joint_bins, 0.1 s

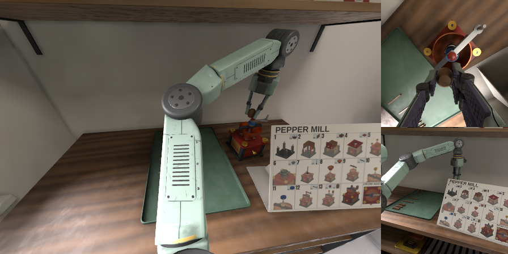R joints -13 120 80 68 71 109 -31, 744 -231 243, 10 4 -99, -47 -88 -8, 25. Torso joints 607. Base. Camera 244 5 495, 82 5 -56, 6 -100 0

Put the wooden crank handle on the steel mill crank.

148 127 137 106 134 130 133 36 128 128 128 128
